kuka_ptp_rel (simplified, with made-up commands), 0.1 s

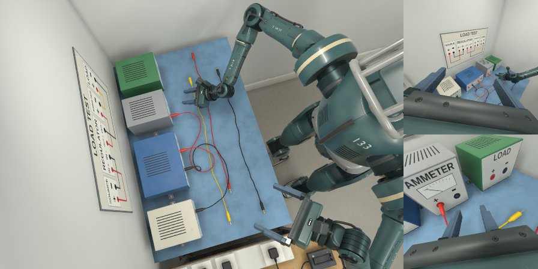R joints 23 70 -66 105 -10 -60 -71, 456 -465 72, 70 -46 -54, -53 -85 2, 42. L joints 49 40 -14 134 -107 74 4, 425 100 495, 58 -75 -30, -81 -56 -18, 110. Torso joints 484. Base. Camera 560 69 1291, -7 -27 -96, -90 43 -5

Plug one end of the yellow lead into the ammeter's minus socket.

R: PTP_REL {A1 -0.34, A2 -0.35, A3 0.51, A4 -0.18, A5 1.87, A6 -3.17, A7 1.30}
